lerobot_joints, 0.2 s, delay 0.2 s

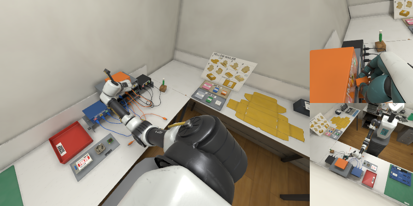R joints 34 3 71 -45 -77 118, 619 -386 249, 67 -17 -72, -26 -97 -1, 0, tips 7 47 119, 15 69 126, 7 45 63, -10 43 56, -22 42 51. Torso joints 448. Base. Head -50 48. Camera 38 -64 749, 43 -51 -74, -77 -64 0
{"j1.pos": 34.4, "j2.pos": 2.9, "j3.pos": 71.3, "j4.pos": -44.5, "j5.pos": -77.5, "j6.pos": 118.1, "grip.pos": 0, "thumb_x.pos": 6.7, "thumb_y.pos": 46.5, "thumb_z.pos": 118.8, "index_x.pos": 15.2, "index_y.pos": 68.8, "index_z.pos": 125.8, "middle_x.pos": 6.9, "middle_y.pos": 44.8, "middle_z.pos": 63.0, "ring_x.pos": -9.8, "ring_y.pos": 42.6, "ring_z.pos": 55.8, "little_x.pos": -21.8, "little_y.pos": 41.9, "little_z.pos": 50.6, "t1.pos": 447.5, "forward.pos": 0.0, "left.pos": 0.0, "turn_left.pos": 0.0, "pan.pos": -49.9, "tilt.pos": 48.0}

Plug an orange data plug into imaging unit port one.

{"j1.pos": 35.4, "j2.pos": 1.9, "j3.pos": 69.0, "j4.pos": -46.5, "j5.pos": -77.9, "j6.pos": 120.4, "grip.pos": 0, "thumb_x.pos": 23.7, "thumb_y.pos": 73.5, "thumb_z.pos": 103.8, "index_x.pos": 26.2, "index_y.pos": 16.8, "index_z.pos": 96.8, "middle_x.pos": 6.9, "middle_y.pos": 44.8, "middle_z.pos": 63.1, "ring_x.pos": -9.9, "ring_y.pos": 42.8, "ring_z.pos": 56.1, "little_x.pos": -22.1, "little_y.pos": 41.9, "little_z.pos": 50.5, "t1.pos": 447.5, "forward.pos": 0.0, "left.pos": 0.0, "turn_left.pos": 0.0, "pan.pos": -49.7, "tilt.pos": 48.1}
